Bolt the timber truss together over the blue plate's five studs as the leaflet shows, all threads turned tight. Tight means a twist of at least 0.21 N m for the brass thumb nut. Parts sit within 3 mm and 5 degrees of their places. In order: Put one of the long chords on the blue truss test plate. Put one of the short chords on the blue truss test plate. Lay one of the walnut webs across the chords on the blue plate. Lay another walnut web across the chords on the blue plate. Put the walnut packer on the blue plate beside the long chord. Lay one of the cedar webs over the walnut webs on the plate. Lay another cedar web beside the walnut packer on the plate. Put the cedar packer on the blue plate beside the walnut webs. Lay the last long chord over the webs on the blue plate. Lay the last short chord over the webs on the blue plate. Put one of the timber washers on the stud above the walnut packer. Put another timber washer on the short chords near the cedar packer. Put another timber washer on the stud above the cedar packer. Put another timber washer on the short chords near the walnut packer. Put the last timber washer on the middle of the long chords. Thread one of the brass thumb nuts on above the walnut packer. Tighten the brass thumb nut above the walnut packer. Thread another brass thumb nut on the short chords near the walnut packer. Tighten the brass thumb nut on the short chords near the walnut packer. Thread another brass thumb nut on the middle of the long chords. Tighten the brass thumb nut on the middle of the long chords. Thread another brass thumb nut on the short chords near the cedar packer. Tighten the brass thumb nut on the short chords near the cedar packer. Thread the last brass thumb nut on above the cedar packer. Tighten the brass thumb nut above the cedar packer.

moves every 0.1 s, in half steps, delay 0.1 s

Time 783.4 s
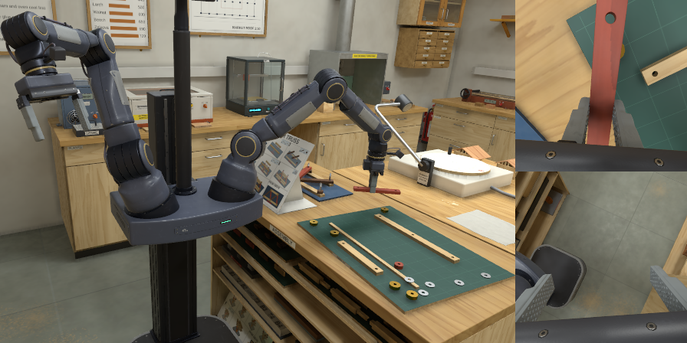C519 R394561472535591480452500413110e381519560 L612645628501600500504500400025e557539595

L420478588500428502500
L420478588500428502500
L418478590500426500500
L420480588500428500500
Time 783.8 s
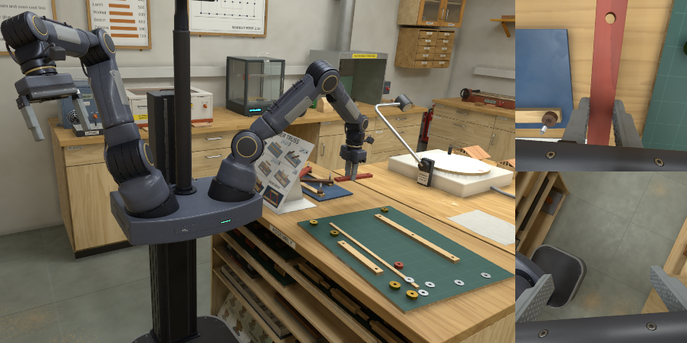C519 R394561472535591480452500413110e381519560 L595640647500600500555500417025e552535600

L423488585500432500500
L433498575500440500500
L455514550500460500500
L476524525500478500500
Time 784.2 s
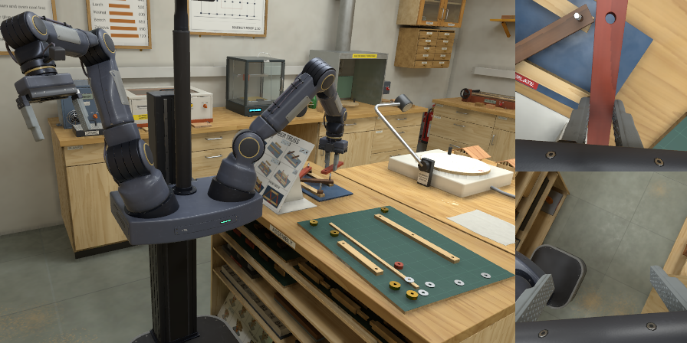C519 R394561472535591480452500413110e381519560 L579639664500600500588500452025e553536606

L491518508
L496506501
hold
hold
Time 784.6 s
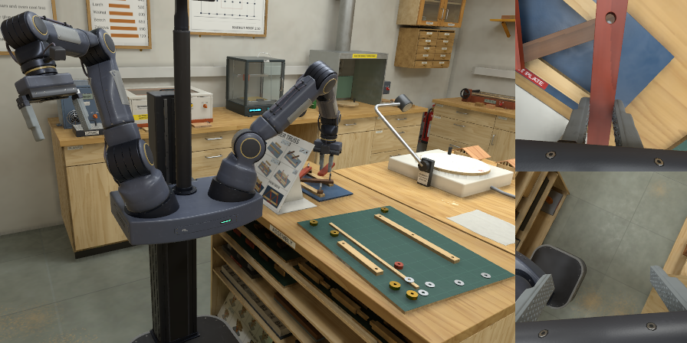C519 R394561472535591480452500413110e381519560 L578642666500600500590500457025e554538607

hold
hold
L502498498
hold
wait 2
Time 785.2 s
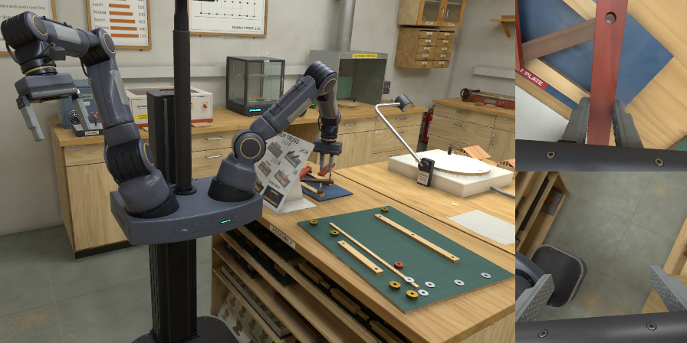C519 R394561472535591480452500413110e381519560 L578642666500600500590500457025e554538606

L498512498500496500500
L498522498
L498526498
L498526500500502500500
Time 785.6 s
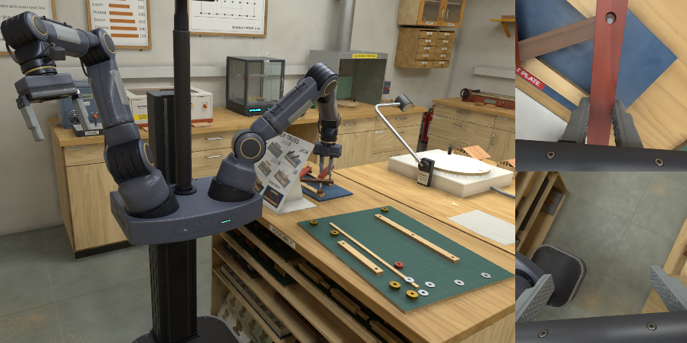C519 R394561472535591480452500413110e381519560 L578646665500600500591500458025e556540607

L500524500
L500520500
L500516500
L498514500
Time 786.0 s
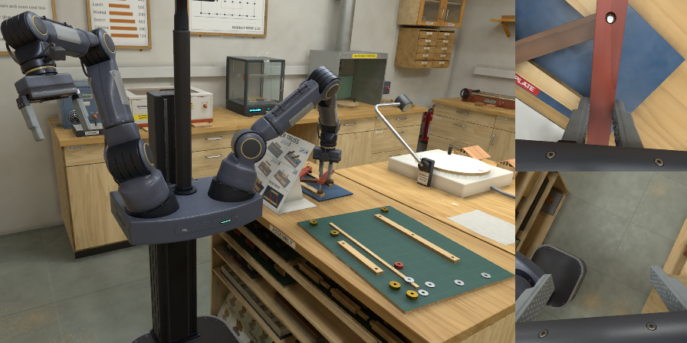C519 R394561472535591480452500413110e381519560 L578651666500600500590500457025e558543608

L496514499497500495500
L495512497496500491500
L496510499
L496508501
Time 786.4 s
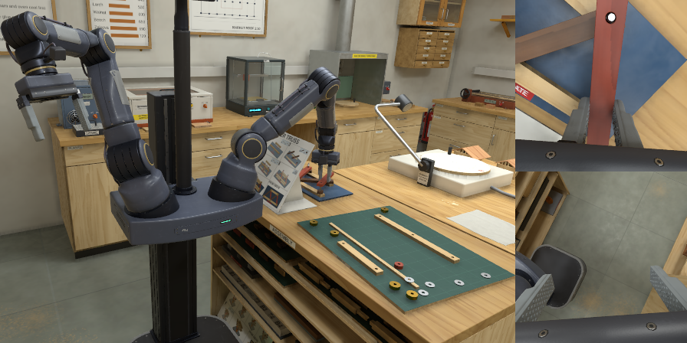C519 R394561472535591480452500413110e381519560 L578654665505600499590495457025e557543611

L496506503
L497502505
L497506505
L496508501
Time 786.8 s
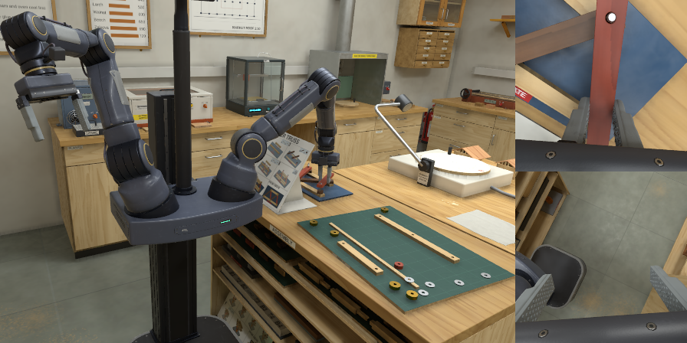C519 R394561472535591480452500413110e381519560 L578655666505600498590495457025e558544611

L494504499500500500500
hold
hold
L496510501503500505500
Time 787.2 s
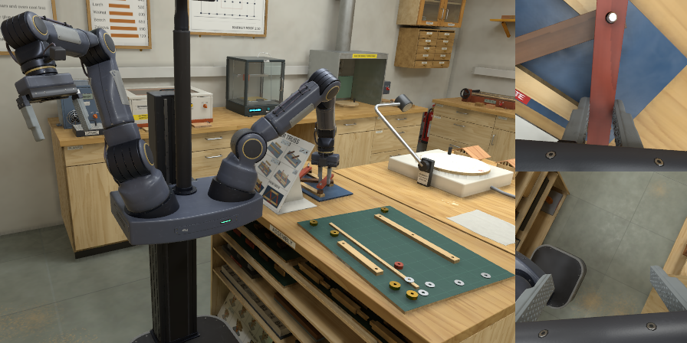C519 R394561472535591480452500413110e381519560 L578656666505600498590495457025e558544612

L498518498504500511500
L498518498
L500510500
L500504500
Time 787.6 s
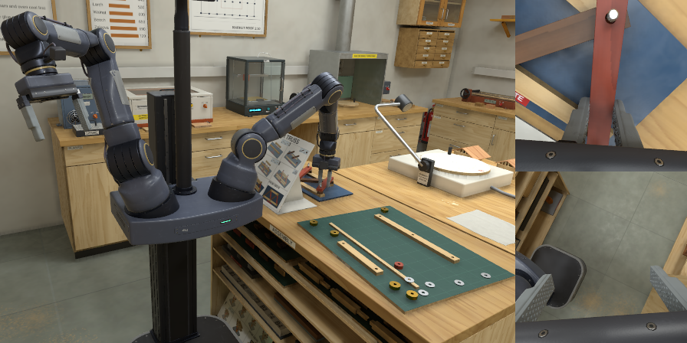C519 R394561472535591480452500413110e381519560 L578660666500600500590500457025e561548611

hold
hold
L498500498500500500511
hold
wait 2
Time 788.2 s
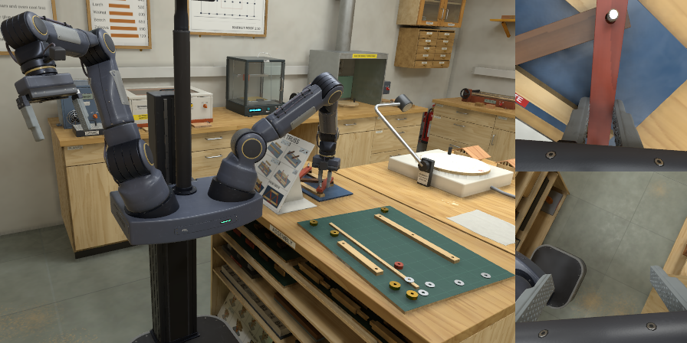C519 R394561472535591480452500413110e381519560 L578660666500600500590500457027e561548611

hold
hold
L500494500
L500472500e496490489
L501448496
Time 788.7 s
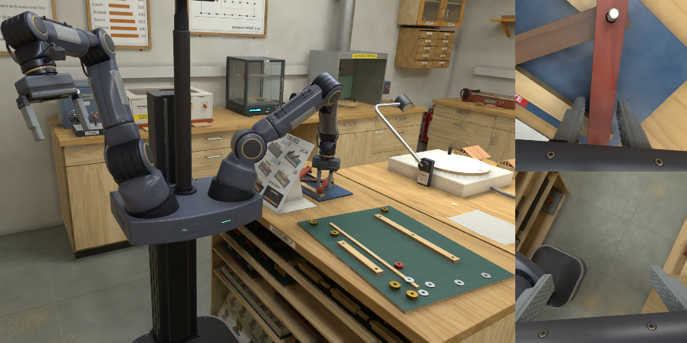C519 R394561472535591480452500413110e381519560 L578659666500600500590500457036e561547610

L504432471500504500500
L511428441500506500500
L518454407500510500500
L525484383500512502500
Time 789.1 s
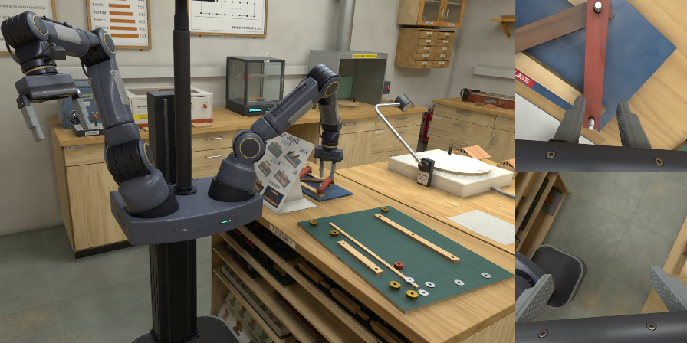C519 R394561472535591480451500413110e381519560 L580645657501600500589500454036e552535600

L528498376500514502500
L528500374498514500500
L525500373498514500500
L527500372500514500500
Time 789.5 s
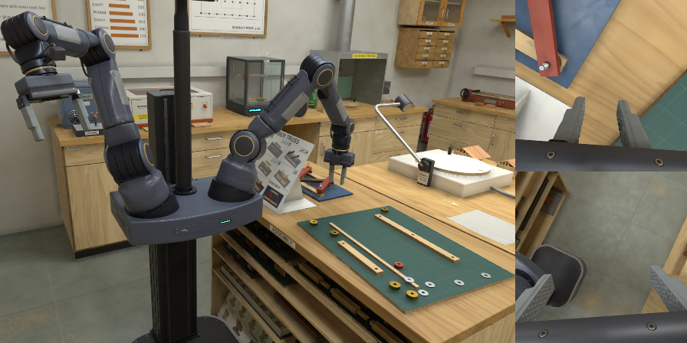C519 R394561472535591480452500413110e381519560 L586645630500600500584500445036e547529590

L528498374500514500500
L527500372498514500500e491498443
L526500376500514500500
L527500372500516500500
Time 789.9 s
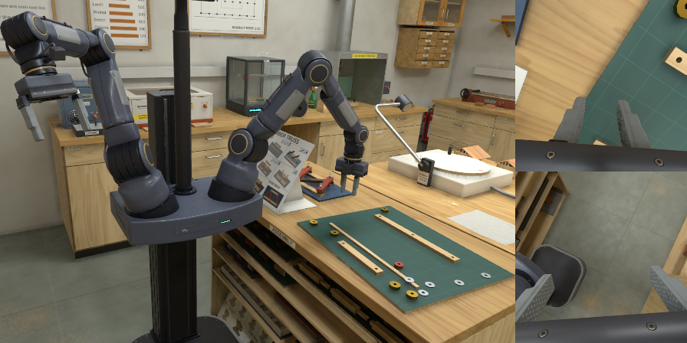C519 R394561472535591480452500413110e381519560 L592645602500600500577500437036e544529577

L528498374498514500500
L530498374498514500500
L528500374500514500500
L526500376500514498500
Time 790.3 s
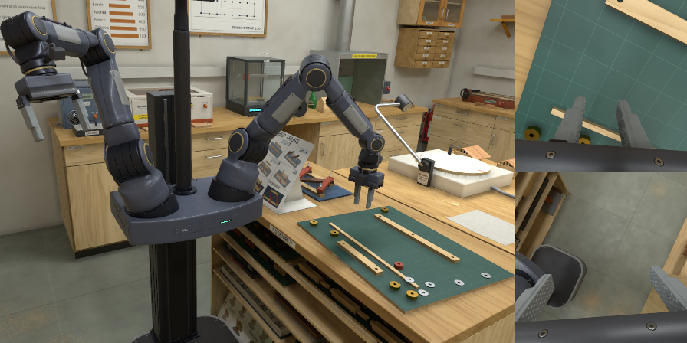C519 R394561472535591480452500413110e381519560 L599644575499600500570501429036e544532565

L526498376498514498500
L528498374498514500500
L528500376500514500500
L528500374500514500500
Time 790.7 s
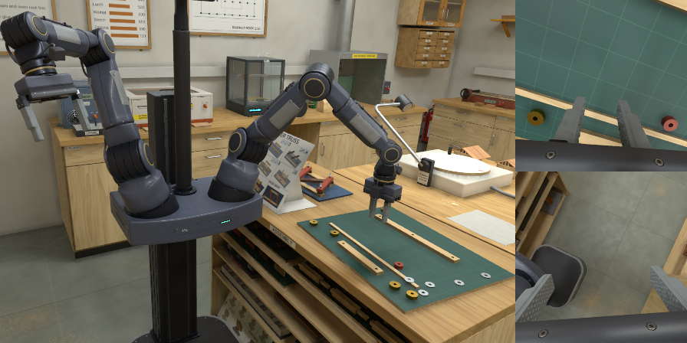C519 R394561472535591480452500413110e381519560 L605645548500600501562501422036e544539552

L525498381498514500500
L523498393498512498500
L519500421498510498500
L512498449e503530473
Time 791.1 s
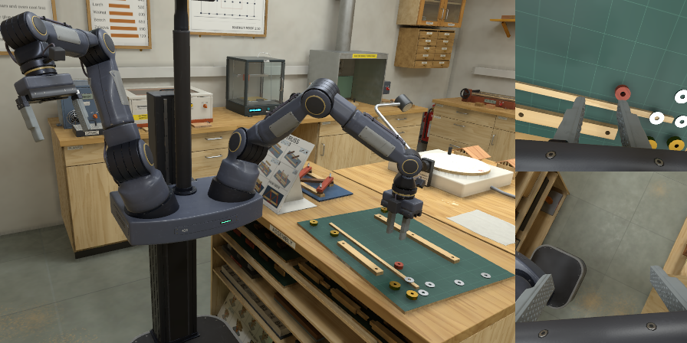C519 R394561472535591480452500413110e381519560 L611645522500600500554500416036e546549543

L505498475e501516484
L500498492500502500500
hold
L499500504
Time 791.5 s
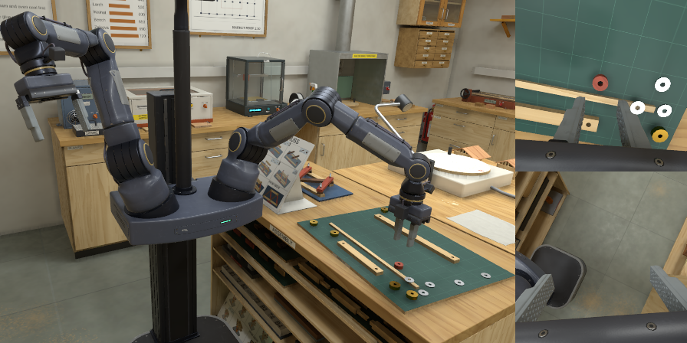C519 R394561472535591480452500413110e381519560 L612645517500600500553501415036e546551540

L498502502
L498516502
L500534502498500498500
L499554504
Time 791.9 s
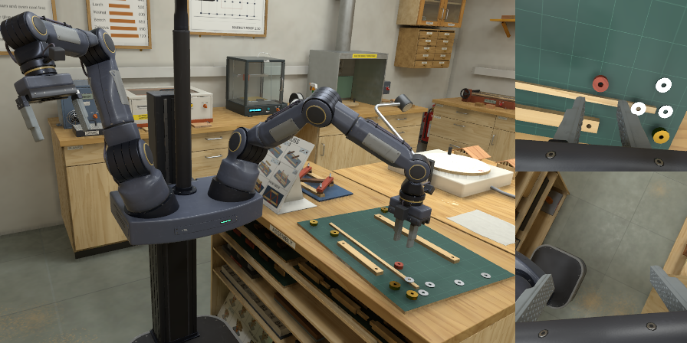C519 R394561472535591480452500413110e381519560 L612647517500600500553500415036e547552540

L499568504
L501564504
L500550502
L498534502
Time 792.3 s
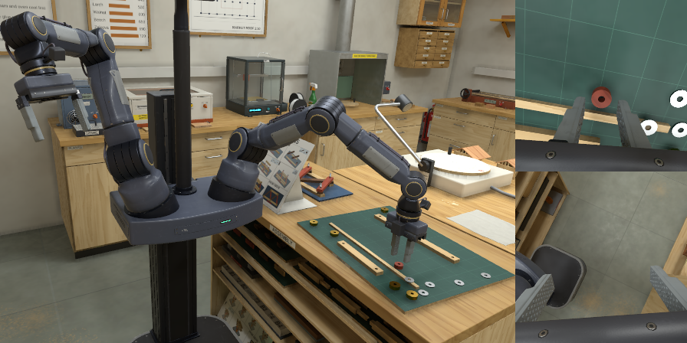C519 R394561472535591480452500413110e381519560 L612661518500600500553500415036e551559538

L498526500
L498514500
hold
L498498502
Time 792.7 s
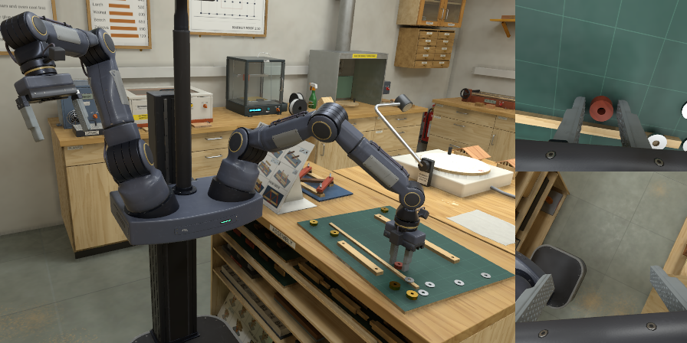C519 R394561472535591480452500413110e381519560 L612666518500600499553499415036e551561538

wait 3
L498498502
L499498504
hold
hold
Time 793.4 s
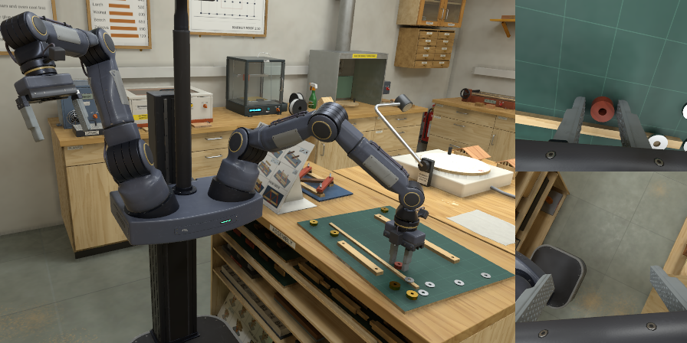C519 R394561472535591480452500413110e381519560 L612666518500600499553499415036e551561538

hold
L498498500500500500477
hold
hold
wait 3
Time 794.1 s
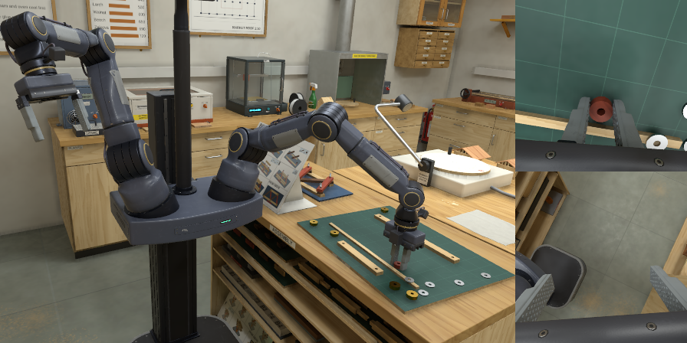C519 R394561472535591480452500413110e381519560 L612666518500600499552499415025e551561538

L500486502
L500464502
L493444518500496498500
L485436548500488500500
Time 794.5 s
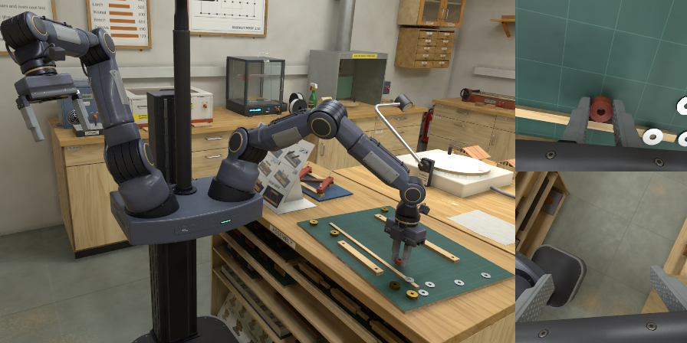C519 R394561472535591480452500413110e381519560 L612659519501600499553499415025e550556539

L477444580500478500500
L472468604500472502500
L468486615500468502500e485454538
L469490620502468500500e488458541
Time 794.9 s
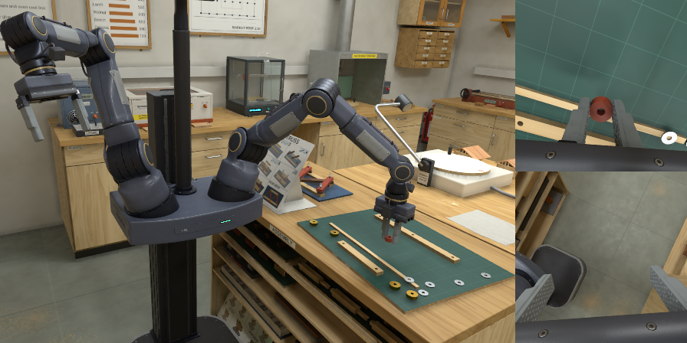C519 R394561472535591480452500413110e381519560 L606651540500600499569499428025e546543548

L467488619502468500500e491460547
L467488619500468502500e495464548
L467490621500466502500
L467490621500466500500
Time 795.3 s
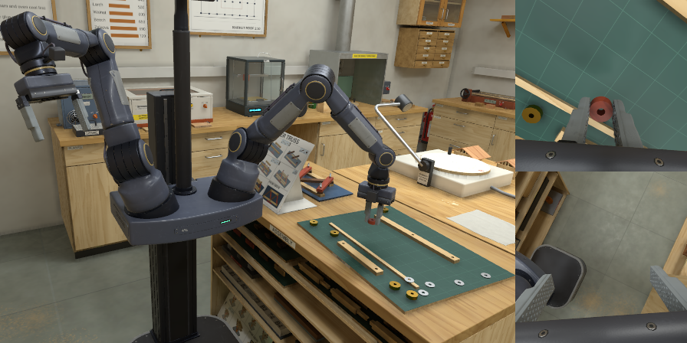C519 R394561472535591480452500413110e381519560 L599649566500600499585499447025e544535559

L468488617500468500500
L467488621500468500500
L467488619500468500500
L467488621500468500500
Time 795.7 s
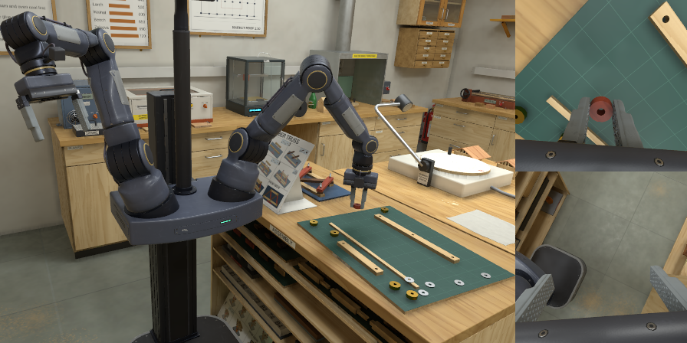C519 R394561472535591480452500413110e381519560 L592647591501600499595499469025e544530571

L467488621500468502500
L466490617500468502500
L464490617502472500500
L460490618502476500500
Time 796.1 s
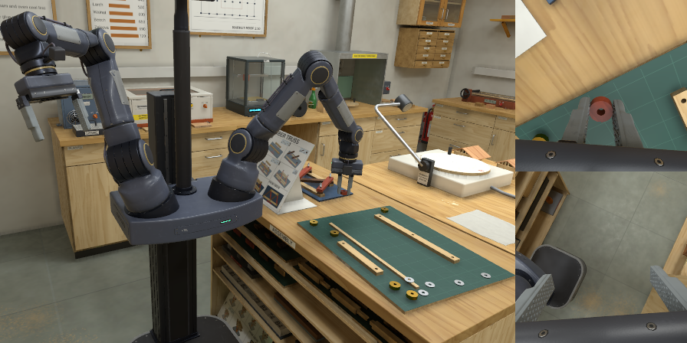C519 R394561472535591480452500413110e381519560 L585645617501600499600499492025e545528583

L458488615500482500500
L453488611500486500500
L447488613
L444488609500496500500
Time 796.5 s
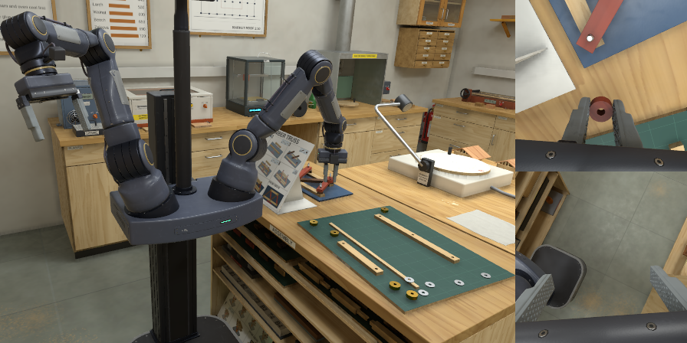C519 R394561472535591480452500413110e381519560 L574642642501600499600499502025e546529594

L444488607
L442490608
L442490609e524530550
L444490607
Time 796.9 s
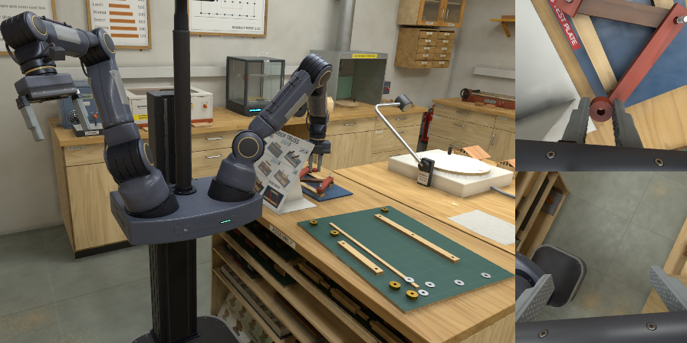C519 R394561472536591480452500413110e381519560 L562640665501600499600499503025e550534605

L442488608
L440488608502500500500
L442490606
L442490608
